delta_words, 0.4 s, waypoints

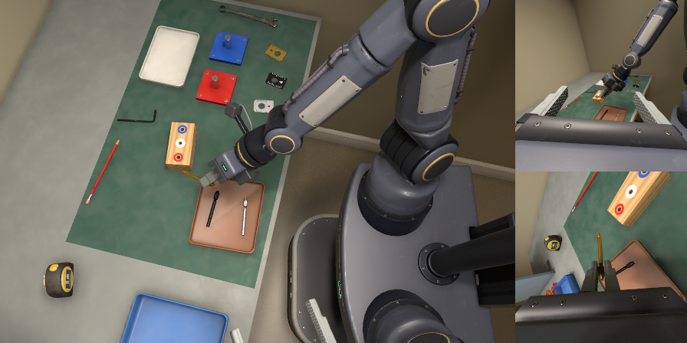R -100 804 259, -67 72 -18, 54 64 55, 10. L 28 611 -17, -36 7 93, 91 26 33, 110. Camera 919, 0 95 33, 100 0 0

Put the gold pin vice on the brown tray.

R right 26 down 30 near 60 tipaway 26 ccw 25 tipleft 6 close 10 L near 1 tipaway 0
